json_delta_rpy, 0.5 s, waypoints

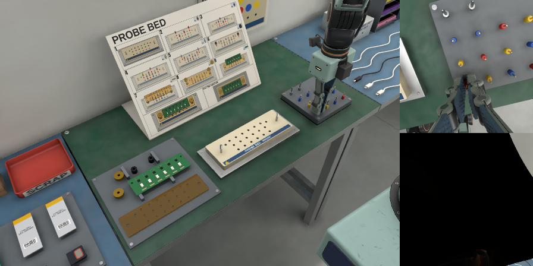R 435 -213 46, -1 0 -100, 6 -100 0, 7. Base. Camera -8 411 690, 61 -32 -72, -51 -86 -5

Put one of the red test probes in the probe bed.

{"arm": {"position": {"x": 2.0, "y": 7.1, "z": 39.4}, "grip": 0.00}, "base": {"forward": -0.1, "left": 0.0, "turn_left": 0.0}}
